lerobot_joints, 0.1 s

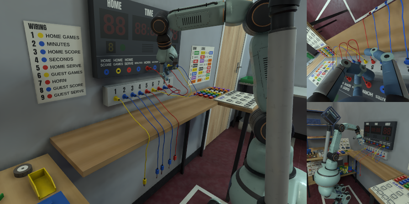R joints -22 -1 89 -31 88 -7, 409 26 1125, 9 -46 -89, 86 48 -16, 38, tips 0 29 102, 23 13 147, -23 13 147. Torso joints 154. Base. Camera -92 719 1262, 62 -72 -32, -74 -67 5
{"j1.pos": -22.0, "j2.pos": -0.9, "j3.pos": 89.1, "j4.pos": -31.4, "j5.pos": 87.6, "j6.pos": -6.6, "grip.pos": 27, "thumb_x.pos": 0.0, "thumb_y.pos": 28.5, "thumb_z.pos": 102.1, "index_x.pos": 23.1, "index_y.pos": 13.1, "index_z.pos": 146.8, "middle_x.pos": -22.8, "middle_y.pos": 12.9, "middle_z.pos": 146.8, "t1.pos": 153.8, "forward.pos": 0.0, "left.pos": 0.0, "turn_left.pos": 0.0}

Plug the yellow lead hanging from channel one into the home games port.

{"j1.pos": -32.7, "j2.pos": 0.0, "j3.pos": 96.7, "j4.pos": -39.2, "j5.pos": 91.7, "j6.pos": -6.9, "grip.pos": 27, "thumb_x.pos": 0.0, "thumb_y.pos": 28.4, "thumb_z.pos": 101.9, "index_x.pos": 23.0, "index_y.pos": 13.1, "index_z.pos": 146.9, "middle_x.pos": -23.2, "middle_y.pos": 12.5, "middle_z.pos": 146.5, "t1.pos": 153.8, "forward.pos": 0.2, "left.pos": 0.0, "turn_left.pos": 0.0}
